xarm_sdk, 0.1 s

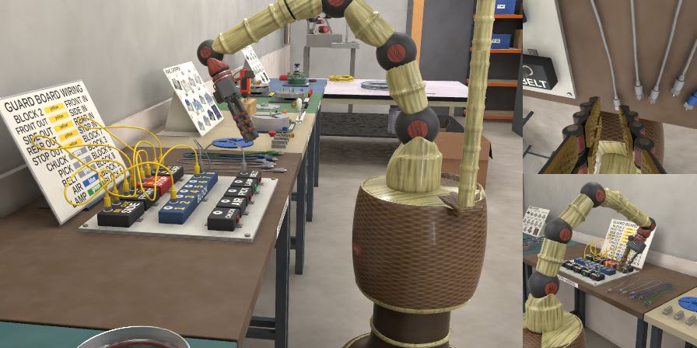R 498 -172 977, -38 35 -86, -30 -92 -25, 24. Base. Camera 851 1497 1322, -22 -94 -27, -97 23 1
arm.set_servo_cartesian([498.3, -172.0, 976.7, -163.9, 26.9, -10.9])
arm.set_gripper_position(152)
base.move(0.0, 0.0, 0.0)

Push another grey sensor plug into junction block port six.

arm.set_servo_cartesian([500.2, -181.7, 950.6, -161.1, 34.1, -4.9])
